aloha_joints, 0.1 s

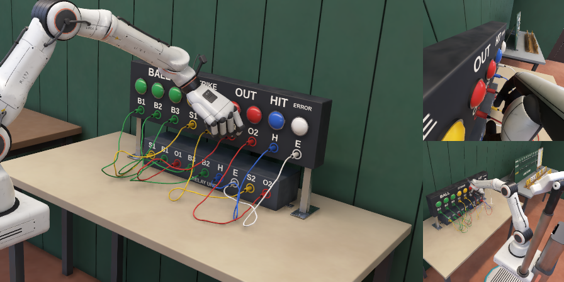R joints 11 29 86 -57 50 104, 778 -238 213, 46 6 -89, -2 -100 -7, 20, tips 23 37 155, 24 94 157, 9 61 99, -14 59 86, -31 56 77. Torso joints 523. Base. Camera -699 -1235 755, 78 55 -30, 60 -80 7
[0.201, 0.506, 1.501, -0.998, 0.867, 1.815, 0.14, 0.023, 0.037, 0.155, 0.024, 0.094, 0.157, 0.009, 0.061, 0.099, -0.014, 0.059, 0.086, -0.031, 0.056, 0.077, 0.523, 0.000, 0.000, 0.000]

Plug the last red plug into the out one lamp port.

[0.236, 0.424, 1.556, -0.868, 0.846, 1.757, 0.26, 0.020, 0.027, 0.167, 0.022, 0.105, 0.166, 0.008, 0.061, 0.105, -0.014, 0.056, 0.091, -0.031, 0.056, 0.082, 0.523, 0.000, 0.000, 0.000]
